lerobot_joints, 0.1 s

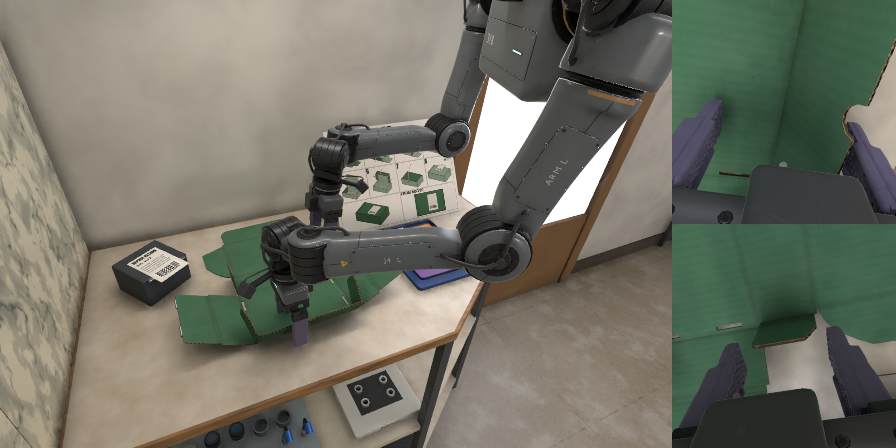R joints 5 -3 -19 91 -53 -91 45, 410 -42 895, 9 5 -99, 44 -90 0, 66. L joints 12 4 -8 74 -41 -85 -106, 462 185 829, -2 5 -100, -44 90 5, 94. Torso joints 587. Base. Camera 379 740 1449, 0 -83 -56, -100 -1 3
{"right_j1.pos": 4.7, "right_j2.pos": -3.2, "right_j3.pos": -18.7, "right_j4.pos": 90.9, "right_j5.pos": -52.6, "right_j6.pos": -90.8, "right_j7.pos": 45.3, "right_grip.pos": 70, "left_j1.pos": 11.6, "left_j2.pos": 3.9, "left_j3.pos": -8.4, "left_j4.pos": 73.8, "left_j5.pos": -41.1, "left_j6.pos": -85.4, "left_j7.pos": -105.6, "left_grip.pos": 100, "t1.pos": 587.1, "forward.pos": 0.0, "left.pos": 0.0, "turn_left.pos": 0.0}

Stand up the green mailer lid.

{"right_j1.pos": 4.7, "right_j2.pos": -3.2, "right_j3.pos": -18.7, "right_j4.pos": 90.9, "right_j5.pos": -52.6, "right_j6.pos": -90.8, "right_j7.pos": 45.2, "right_grip.pos": 70, "left_j1.pos": 11.9, "left_j2.pos": 4.6, "left_j3.pos": -10.1, "left_j4.pos": 72.2, "left_j5.pos": -40.1, "left_j6.pos": -83.6, "left_j7.pos": -105.1, "left_grip.pos": 100, "t1.pos": 587.1, "forward.pos": 0.0, "left.pos": 0.0, "turn_left.pos": 0.0}
